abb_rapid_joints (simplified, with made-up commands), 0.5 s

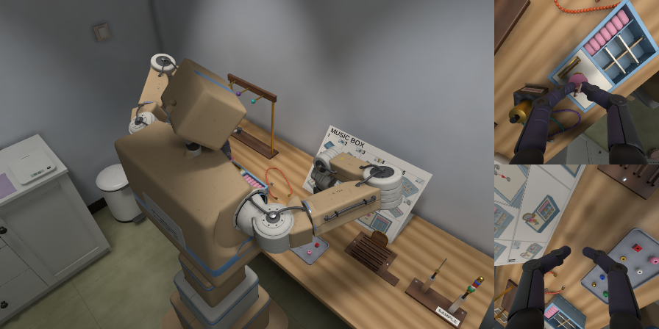R joints 99 30 -111 114 -66 -18 -37, 418 -198 112, 32 6 -95, -83 -48 -30, 18, tips 0 -17 146, 0 17 146. L joints 114 47 -123 127 -58 -2 -147, 342 262 134, 12 -14 -98, -69 -73 2, 3, tips 0 12 146, 0 -8 146. Torso joints 526. Base. Camera -314 -570 1069, 49 54 -69, 71 -70 -4
T_ROB_R: MoveAbsJ [99.4,29.7,-111.2,114.0,-65.7,-18.1,-37.0], v10, fine, tool0;
T_ROB_R: g_MoveTo 17.6;
T_ROB_R: Set_thumb [0.0,-17.2,146.1];
T_ROB_R: Set_index [0.0,17.0,146.5];
T_ROB_L: MoveAbsJ [113.6,46.8,-123.4,127.0,-58.2,-2.3,-147.1], v10, fine, tool0;
T_ROB_L: g_MoveTo 3.5;
T_ROB_L: Set_thumb [0.0,12.4,145.5];
T_ROB_L: Set_index [0.0,-7.7,145.9];
Set_torso [526.4];
Set_base [0.0,0.0,0.0];

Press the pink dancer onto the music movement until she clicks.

T_ROB_R: g_MoveTo 18.1;
T_ROB_R: Set_thumb [0.0,-17.8,145.7];
T_ROB_R: Set_index [0.0,17.8,146.3];
T_ROB_L: MoveAbsJ [110.6,47.0,-124.2,127.8,-56.1,-6.6,-151.8], v40, fine, tool0;
T_ROB_L: g_MoveTo 0.0;
T_ROB_L: Set_thumb [0.0,3.4,141.5];
T_ROB_L: Set_index [0.0,5.2,140.9];
